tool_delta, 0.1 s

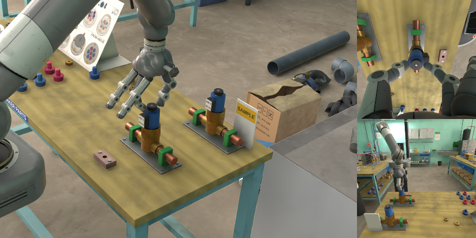R -28 750 1306, 0 100 0, -80 0 -59, 36, tips 0 -31 176, 30 124 157, 0 29 178, -30 124 157. Camera 932, 4 52 85, 100 -7 0

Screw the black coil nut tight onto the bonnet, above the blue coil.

R500500500500500498492t500505500i500500500m500495500r500500500
